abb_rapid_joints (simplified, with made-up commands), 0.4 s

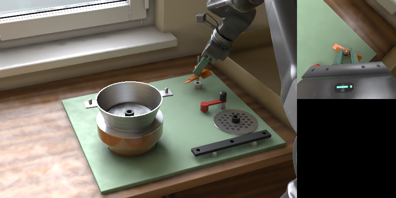R joints 37 65 51 32 54 101, 646 -400 861, 45 21 -87, 42 -91 0, 21. Torso joints 476. Camera -139 662 1571, 58 -62 -53, -73 -68 -1
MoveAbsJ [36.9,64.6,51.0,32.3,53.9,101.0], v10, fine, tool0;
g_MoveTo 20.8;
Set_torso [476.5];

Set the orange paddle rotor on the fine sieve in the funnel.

MoveAbsJ [36.4,61.8,52.4,31.9,55.0,101.9], v80, fine, tool0;
g_MoveTo 0.0;
